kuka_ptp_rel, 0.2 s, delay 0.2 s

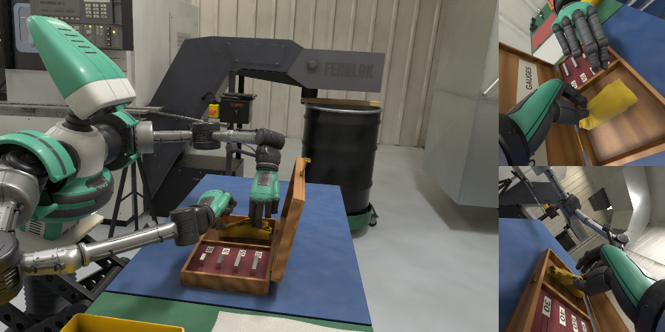R joints 75 67 -66 115 152 -35 -92, 494 -58 942, 31 66 -68, -10 73 67, 18, tips 15 30 125, 24 64 125, 6 63 125, -10 41 66, -21 39 60. L joints 106 23 -82 73 108 -76 -40, 575 -1 918, 0 14 -99, 0 99 14, 0, tips 15 -38 125, 24 -51 125, 7 -51 127, -10 -43 56, -22 -41 51. Torso joints 154. Base. Camera 670 -979 1344, -12 96 -27, 99 14 5

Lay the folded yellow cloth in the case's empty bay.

R: PTP_REL {A1 -1.28, A2 -1.91, A3 1.10, A4 -1.27, A5 -0.72, A6 -0.71, A7 -0.84}
R: GRIP(18.6)
L: PTP_REL {A1 0.09, A2 -0.02, A3 0.03, A4 -0.01, A5 0.01, A6 -0.06, A7 0.04}
